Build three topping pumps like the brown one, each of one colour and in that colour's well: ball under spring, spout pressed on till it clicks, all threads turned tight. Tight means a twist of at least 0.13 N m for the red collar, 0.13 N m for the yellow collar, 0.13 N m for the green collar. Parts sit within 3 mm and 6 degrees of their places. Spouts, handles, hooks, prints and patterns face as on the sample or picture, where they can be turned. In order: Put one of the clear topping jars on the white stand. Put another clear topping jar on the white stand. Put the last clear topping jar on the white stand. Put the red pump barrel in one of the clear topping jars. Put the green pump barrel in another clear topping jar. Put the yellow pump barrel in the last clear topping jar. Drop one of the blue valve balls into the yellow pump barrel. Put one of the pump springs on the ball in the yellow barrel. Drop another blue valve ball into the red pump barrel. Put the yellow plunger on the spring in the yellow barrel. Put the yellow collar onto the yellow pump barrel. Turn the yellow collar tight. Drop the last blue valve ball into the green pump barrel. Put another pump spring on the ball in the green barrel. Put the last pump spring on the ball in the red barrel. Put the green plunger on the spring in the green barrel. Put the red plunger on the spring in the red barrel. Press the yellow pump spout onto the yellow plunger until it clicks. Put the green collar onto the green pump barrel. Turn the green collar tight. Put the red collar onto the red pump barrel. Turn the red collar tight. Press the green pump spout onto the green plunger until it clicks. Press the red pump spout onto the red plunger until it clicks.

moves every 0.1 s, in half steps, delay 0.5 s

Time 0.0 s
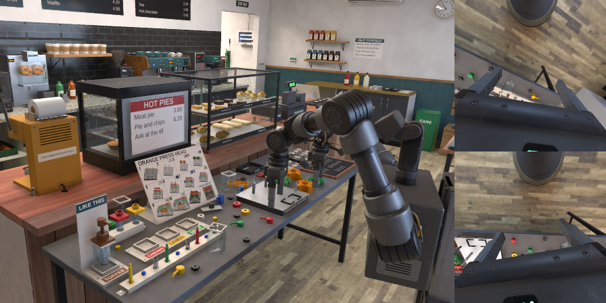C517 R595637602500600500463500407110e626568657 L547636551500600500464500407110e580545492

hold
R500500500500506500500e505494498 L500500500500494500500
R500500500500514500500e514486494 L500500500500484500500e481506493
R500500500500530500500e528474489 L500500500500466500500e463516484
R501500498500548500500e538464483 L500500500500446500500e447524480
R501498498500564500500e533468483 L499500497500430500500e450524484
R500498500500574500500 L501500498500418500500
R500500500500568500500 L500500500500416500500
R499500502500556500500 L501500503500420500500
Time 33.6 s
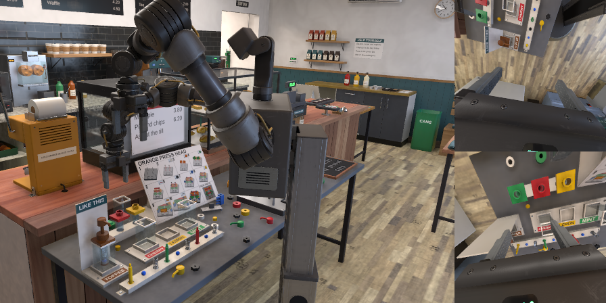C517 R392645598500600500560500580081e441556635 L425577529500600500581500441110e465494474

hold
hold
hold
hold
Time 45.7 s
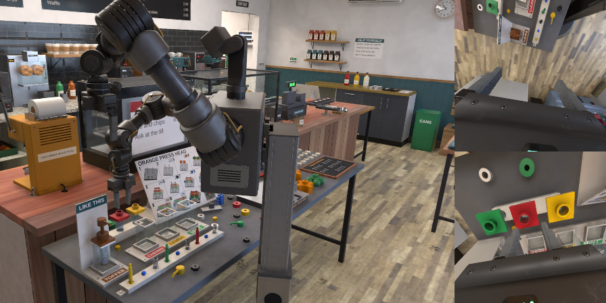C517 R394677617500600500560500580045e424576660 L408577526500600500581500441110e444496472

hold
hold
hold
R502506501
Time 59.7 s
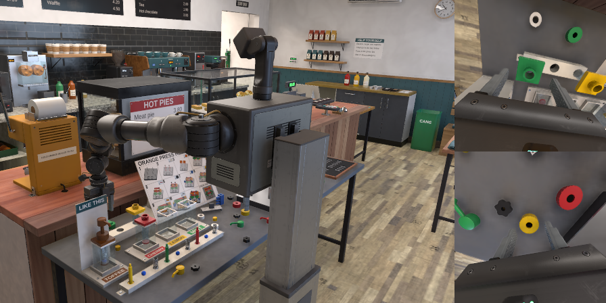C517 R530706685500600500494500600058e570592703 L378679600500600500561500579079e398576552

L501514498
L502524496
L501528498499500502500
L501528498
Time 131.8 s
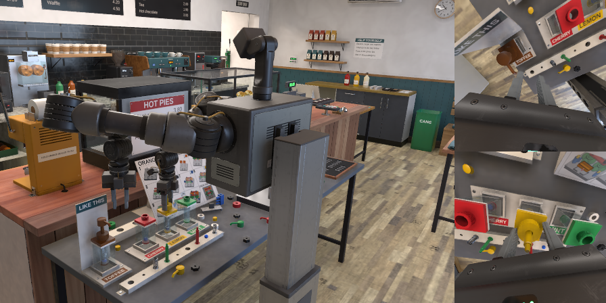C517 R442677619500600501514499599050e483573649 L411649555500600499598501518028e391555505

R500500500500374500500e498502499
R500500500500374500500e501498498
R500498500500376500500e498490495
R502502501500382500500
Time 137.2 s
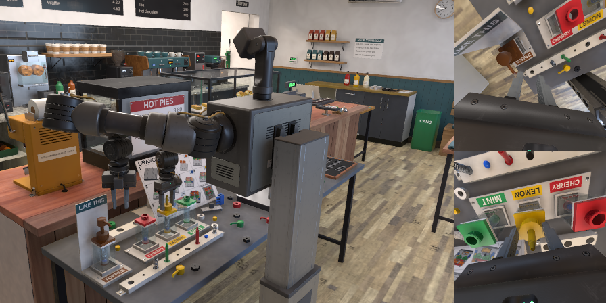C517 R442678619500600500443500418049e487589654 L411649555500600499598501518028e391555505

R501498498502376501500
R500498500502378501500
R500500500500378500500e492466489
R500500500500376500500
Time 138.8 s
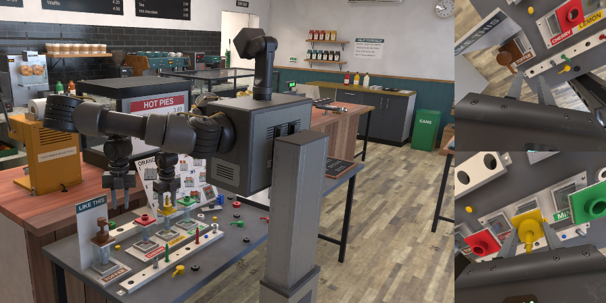C517 R442678619500600500565500576049e483574649 L411649555499600499598501518028e391555505

R500502500500376500500e498502499
R500498500500376500500e500498500
R500500500500376500500e498500499
R500498500500376500500e498500499
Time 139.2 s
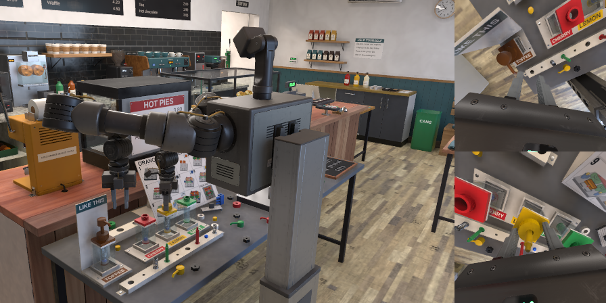C517 R442678619500600500479500598049e483573650 L411649555500600499598501518028e391555505

R500500500500384500500e502504501
R500500500500422500500
R502500501500466500500
hold
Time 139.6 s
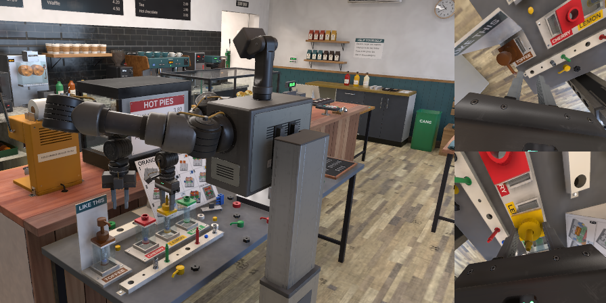C517 R442678619500600500420500560049e483573650 L411649555500600500598501518028e391555505

R500500500500500500487
R500500500
hold
hold
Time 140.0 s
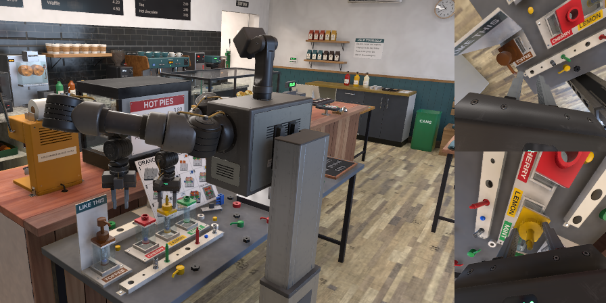C517 R442678619500600500400500499049e483574649 L411649555500600499598501518028e391555505

hold
hold
R500500500500508500500
R500500500500546500500
R500500500500590500500
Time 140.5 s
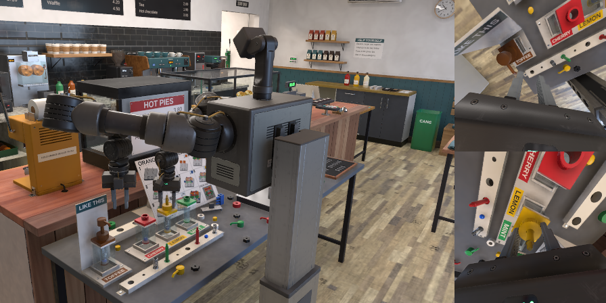C517 R442678619500600500400500498042e483573649 L411649555500600499598501518028e391555505

R500500500500618500500
R500500500500624500500
R500500500499624502500
R500500500499626502500
R500500500500626500500
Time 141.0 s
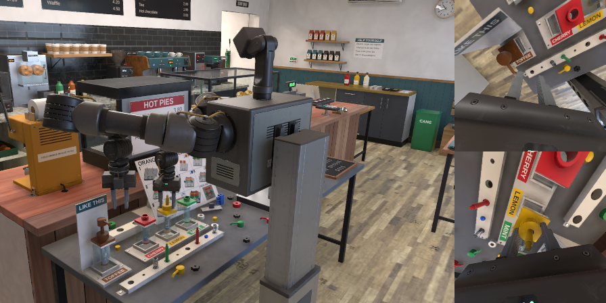C517 R442678619500600500400500508041e483574650 L411649555500600500598501518028e391555505

R500500500500624500500e502520501
R500500500500624500500e502510501
R499500502502624501500e500496500
R499500502502626501500e497502496
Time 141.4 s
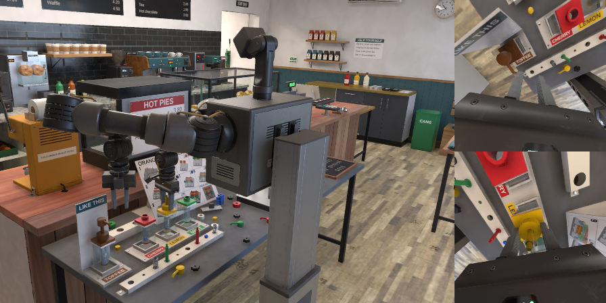C517 R442678619500600500436500577041e485581652 L411649555500600500598501518028e391555505

R499500502500630500500e500500500
R501502503500630500500e497504496
R501502503500624500500e497504496
R502502501501586498500
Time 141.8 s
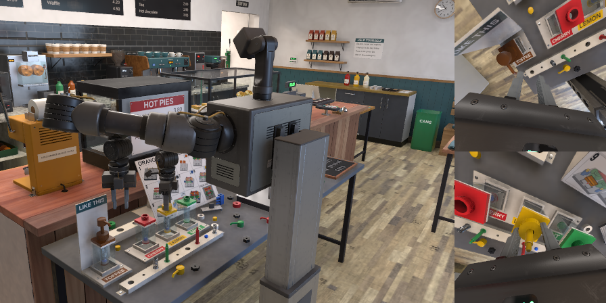C517 R442678619500600500513500599041e486585653 L411649555500600499598501518028e391555505

hold
hold
hold
R501500503500490500500
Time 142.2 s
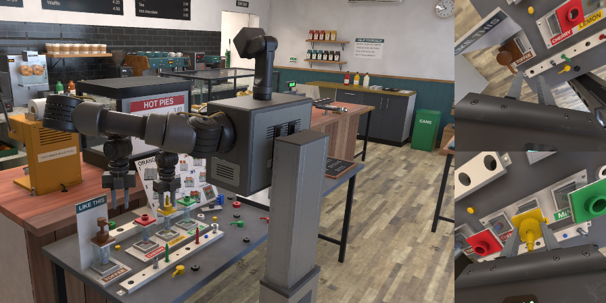C517 R442678619500600500581500559042e486585653 L411649555500600500598501518028e391555505

R501498503500478500512
R502498501500476500500
R501498498500486500500
hold
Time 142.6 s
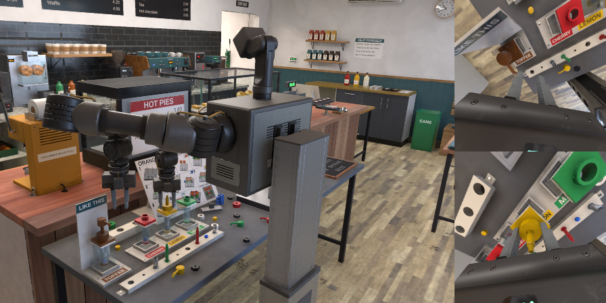C517 R442678619500600500596500527041e486586653 L411649555500600500598501518028e391555505

hold
hold
hold
hold
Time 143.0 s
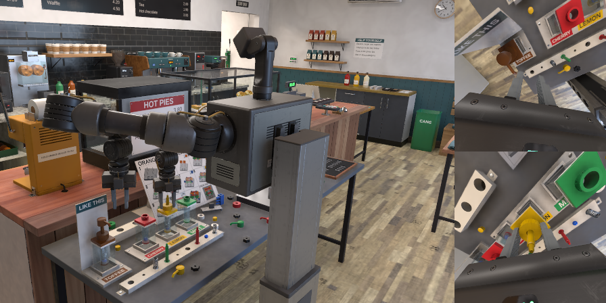C517 R442678619500600500593500537042e486585653 L411649555500600499598501518028e391555505

R500488500
R500472500
R500452500e496448504
R500438500e494426504
R502430501e495412502
R507432499500500500479
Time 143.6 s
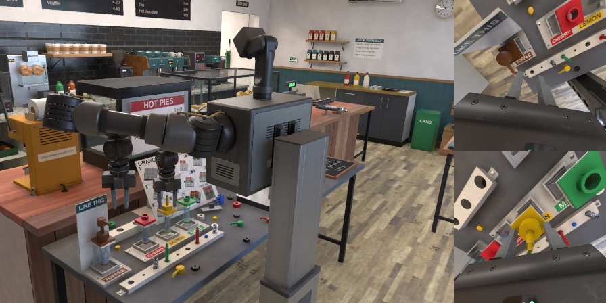C517 R442677619500600500592500539053e486585653 L411649555500600499598501518028e391555505

R516444499
R535466498e512464520
R560486497e519466530
R585504496e521484533
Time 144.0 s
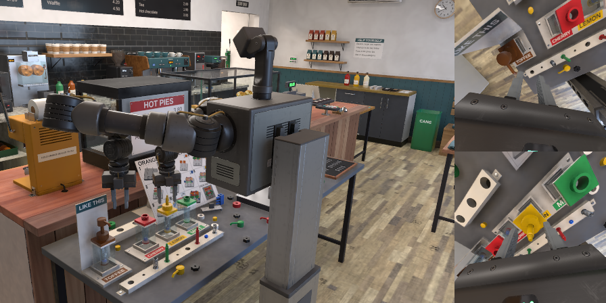C517 R442669619500600501592500539053e485576654 L411649555500600499598501518028e391555505

R596534493
R591558493
R584580493
R579588495
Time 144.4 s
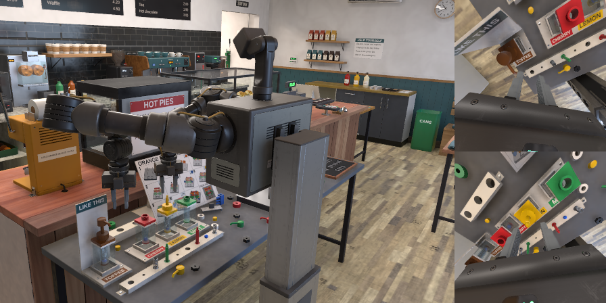C517 R445659618499600501592500539035e486566656 L411649555500600500598501518028e391555505

R575590493
R575590493
R565590495
R553588498
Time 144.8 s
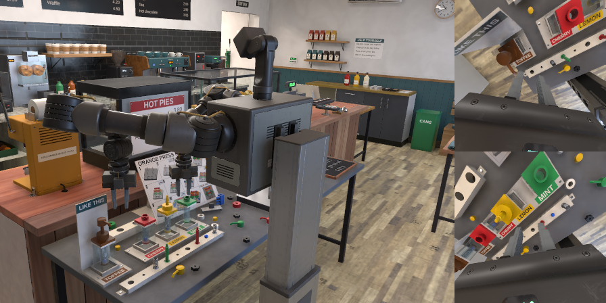C517 R462664617499600501592500539032e490567663 L411649555500600499598501518028e391555505

R530580498
R514568498
R500546500
R500530500
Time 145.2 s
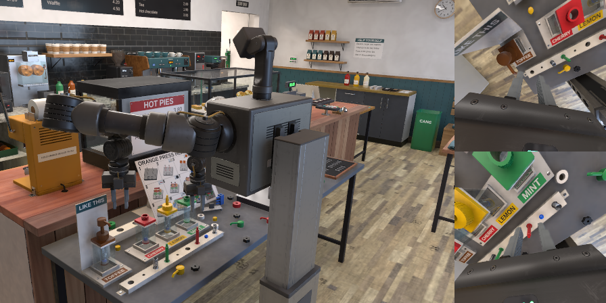C517 R478683616500600501592500539032e494586666 L411649555500600500598501518028e391555505

R500518500
R500512500
R500506500
hold
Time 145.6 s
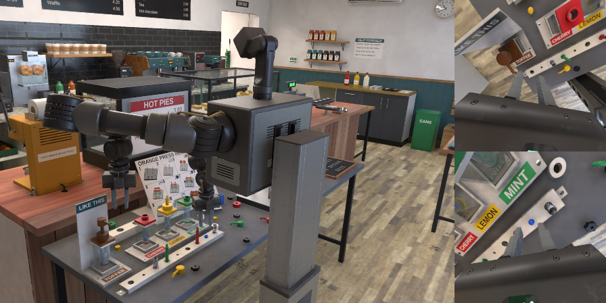C517 R483697616500600501592500539032e497596666 L411649555499600499598501518028e391555505

hold
R500500500
hold
hold
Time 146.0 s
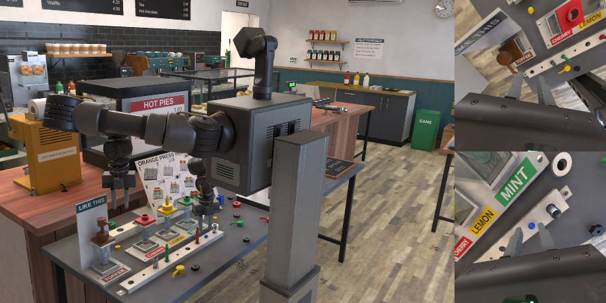C517 R483701616500600501592500539032e497599665 L411649555500600500598501518028e391555505

R503506495498500499500
R506514492
R506524492
R505530494
R502530496
R501524498
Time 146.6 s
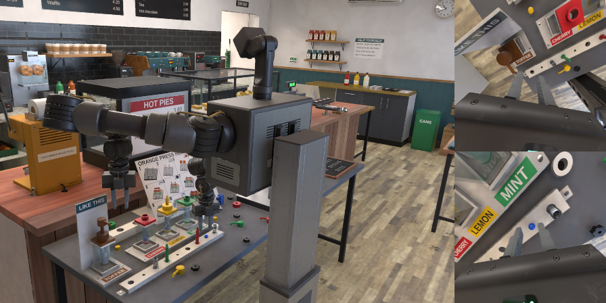C517 R483702616500600501592500539032e498600665 L411649555500600499598501518028e391555505

R500514500
hold
hold
R502498501500500500480
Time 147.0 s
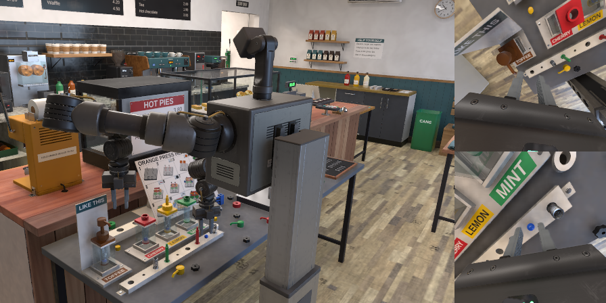C517 R484706614500600500592500539032e498603664 L411649555500600499598501518028e391555505

hold
hold
R500500500
R500498500
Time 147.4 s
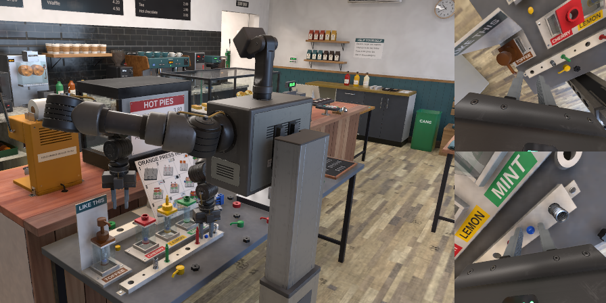C517 R484709614500600500592500539032e499605663 L411649555500600499598501518028e391555505

R500488500
R496472503
R490446511
R482426522
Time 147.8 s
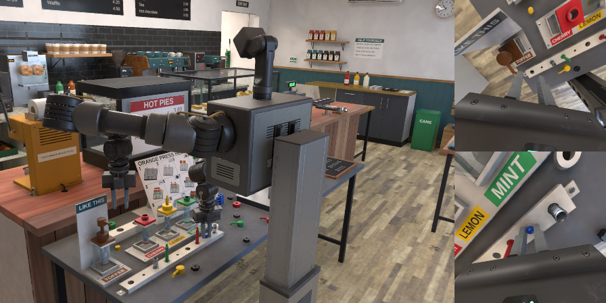C517 R485709614500600500592500539016e499605663 L411649555500600499598501518028e391555505

R470410536
R460402547
R455398553e502402535
R455402553
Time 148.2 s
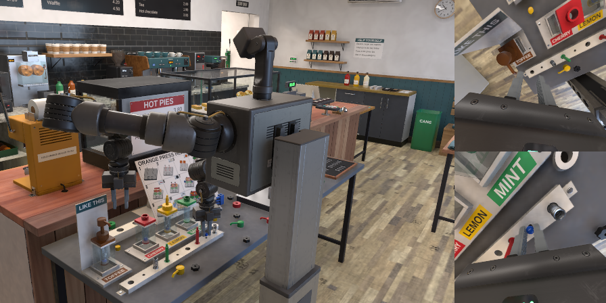C517 R484705615500600500592500539016e499604664 L411649555500600499598501518028e391555505

R459412549
R465424543
R468448537
R468470537
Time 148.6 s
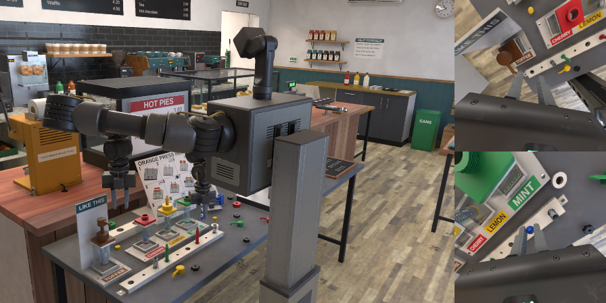C517 R478688622500600500592500539016e498591670 L411649555500600499598501518028e391555505

R461486545
R459492551
R464500544
R476508530
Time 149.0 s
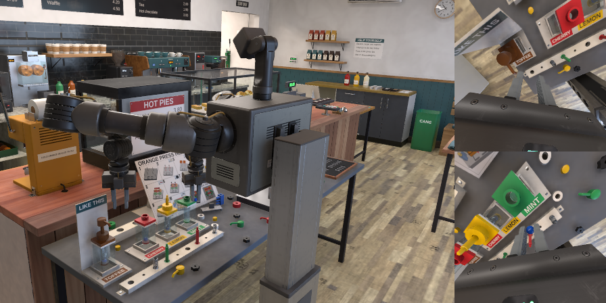C517 R471672631500600500592500539016e500575675 L411649555500600500598501518028e391555505

R488514514
R495512506
R497508501
R500504500
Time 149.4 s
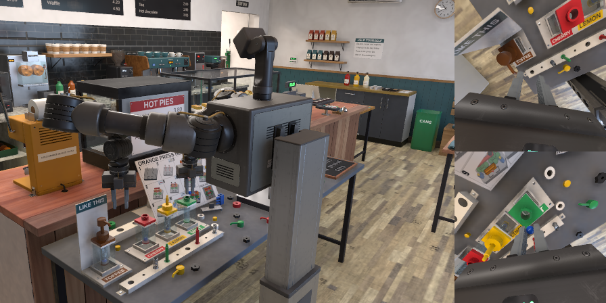C517 R463669639501600500592500539016e501571677 L411649555500600499598501518028e391555505

R500504500
hold
R500500500
hold
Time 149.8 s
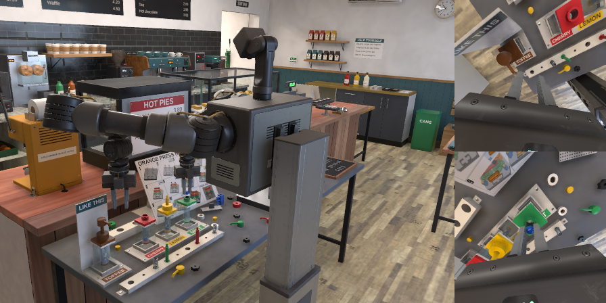C517 R461671642500600500592500539016e501572677 L411649555500600499598501518028e391555505

hold
R500506500
R502514501
R502518501
R502516501
R500510500
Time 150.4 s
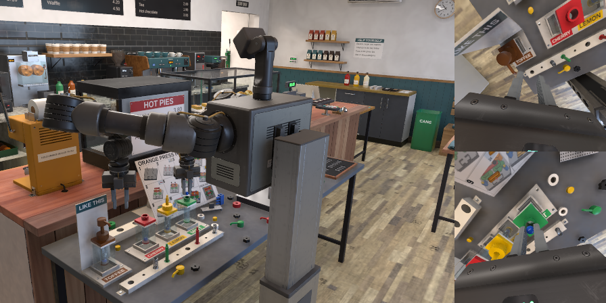C517 R461671642500600500592500539016e501572676 L411649555500600499598501518028e391555505

hold
hold
hold
R500500500500500500515
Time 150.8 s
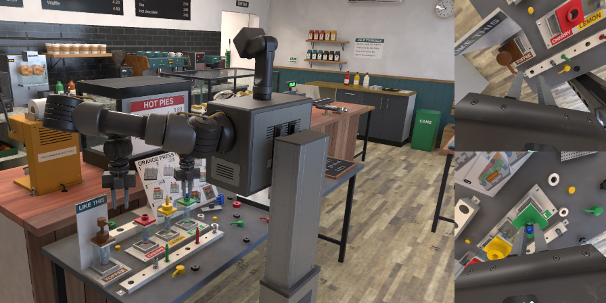C517 R461674642500600500592500539016e501574676 L411649555500600499598501518028e391555505

R500500500500498500500
hold
hold
hold
hold
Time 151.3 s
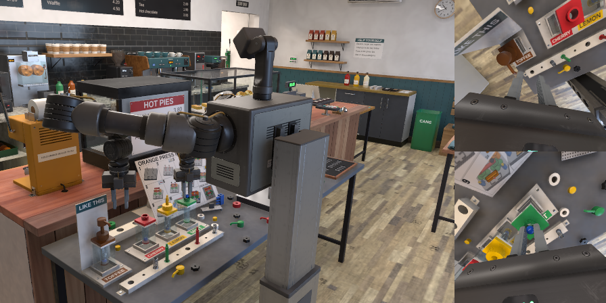C517 R461675642500600500592500539016e501575676 L411649555500600499598501518028e391555505

hold
R503488499
R508478497500500500504e504478504
R522472491e509472509
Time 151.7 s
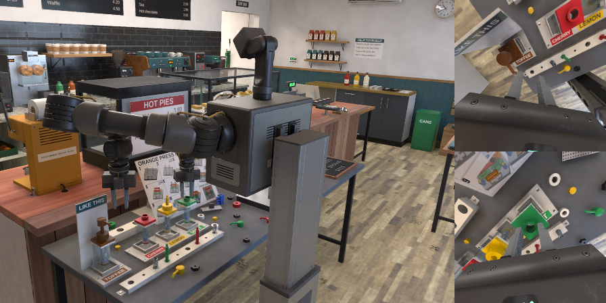C517 R461675642500600500592500540031e501575676 L411649555500600499598501518028e391555505

R542478479
R565498468
R582520458
R587548457500500500500
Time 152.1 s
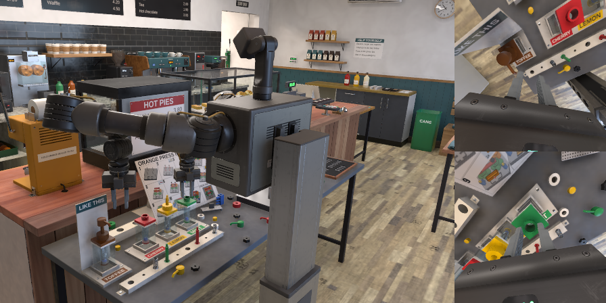C517 R461674642500600500592500540031e501575676 L411649555500600499598501518028e391555505

R583564459
R577574463
R570574464
R557568471
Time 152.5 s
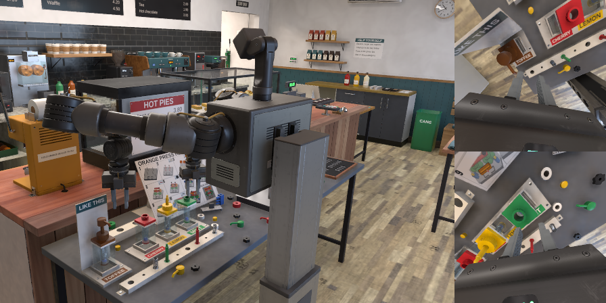C517 R470671638500600500592500539035e503571678 L411649555500600500598501518028e391555504

R545556478e506550492
R527542487e504532496
R515530492
R507520495
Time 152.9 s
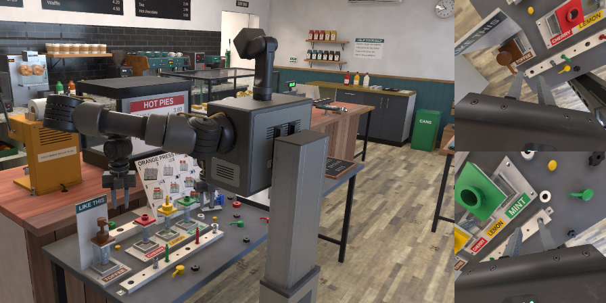C517 R485683630500600500592500539035e505582679 L411649555500600499598501518028e391555504

R504512497
R501508498
hold
R500502500
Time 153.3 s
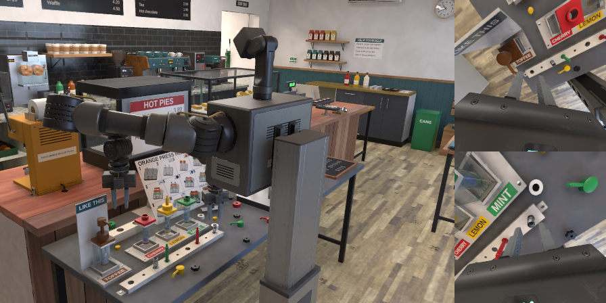C517 R493694626500600500592500539035e506593678 L411649555500600499598501518028e391555505

hold
hold
R497512501
R497524501
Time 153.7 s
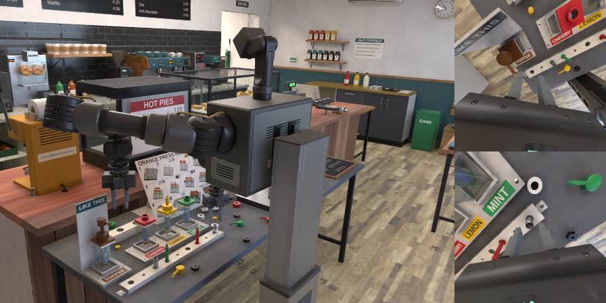C517 R494696626500600500592500540035e506595677 L411649555500600499598501518028e391555505

R499532502
R499530502
R502520501
R500508500
hold
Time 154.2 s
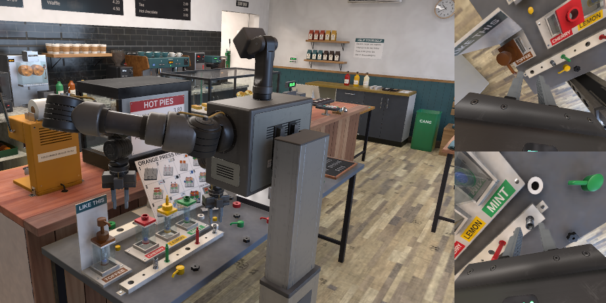C517 R493698626500600500592500540035e507596677 L411649555500600500598501518028e391555505

R500500500500500500480
hold
hold
hold
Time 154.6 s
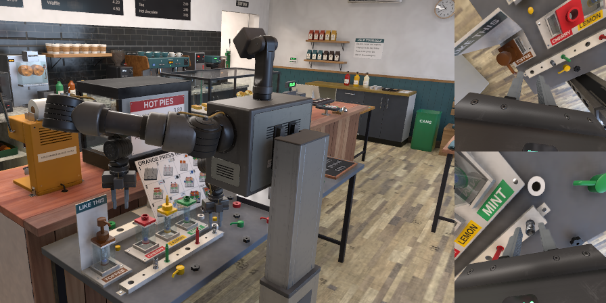C517 R493703626500600500592500540035e508600676 L411649555500600499598501518028e391555505

hold
hold
R501498498
R500488500
R500472500
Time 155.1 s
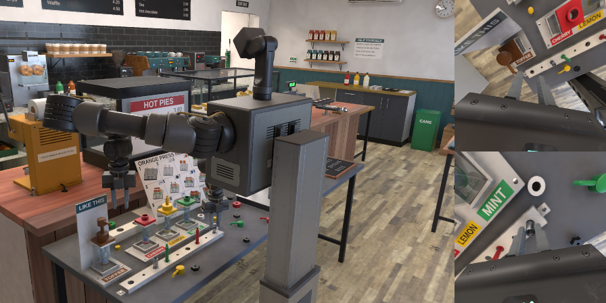C517 R493703626500600500592500540019e508600676 L411649555500600499598501518028e391555505

R497450501
R494434504
R477422511
R463414519e489422512
R448410527e491410513
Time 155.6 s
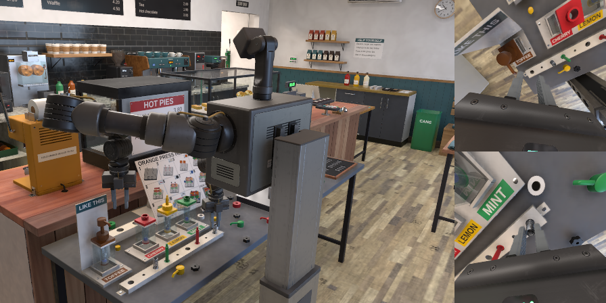C517 R493701626500600500592500540018e508600676 L411649555500600499598501518028e391555505

R442406531e495408511
R439406532e498412508
R436406533e500414504
R430416536
